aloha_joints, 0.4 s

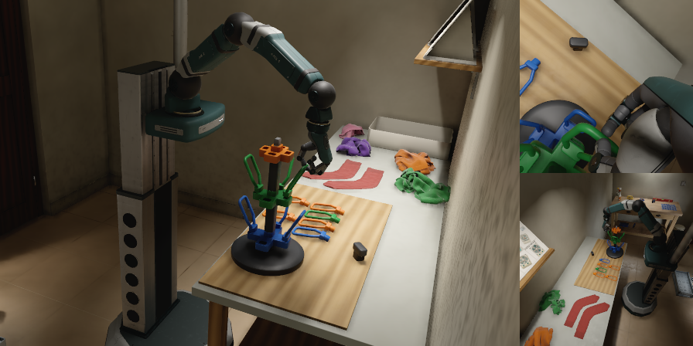R joints 22 44 74 62 -16, 577 -207 1185, -60 7 -80, 80 -9 -60, 0, tips 17 35 107, 19 55 108, 7 45 63. Torso joints 848. Base. Camera 906 -1514 1727, -31 87 -39, 93 36 7
[0.390, 0.762, 1.293, 1.085, -0.278, 0.00, 0.017, 0.035, 0.107, 0.019, 0.055, 0.108, 0.007, 0.045, 0.063, 0.848, 0.000, 0.000, 0.000]

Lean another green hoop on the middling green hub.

[0.398, 0.767, 1.301, 1.071, -0.280, 0.00, 0.018, 0.038, 0.105, 0.020, 0.052, 0.107, 0.007, 0.045, 0.063, 0.848, 0.000, 0.000, 0.000]
